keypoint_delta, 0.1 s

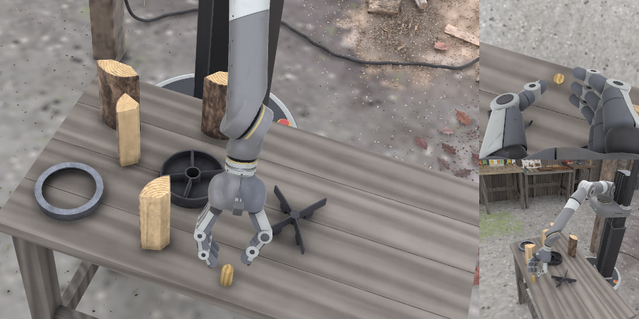R 86 1291 872, -5 88 -48, -100 0 9, 44, tips 0 -35 176, 30 32 178, 0 32 178, -30 32 178. Camera 1369, 6 75 65, 100 -8 0

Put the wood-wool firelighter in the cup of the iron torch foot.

R499520489505500500496501500t500500500i500500500m500500500r500500500
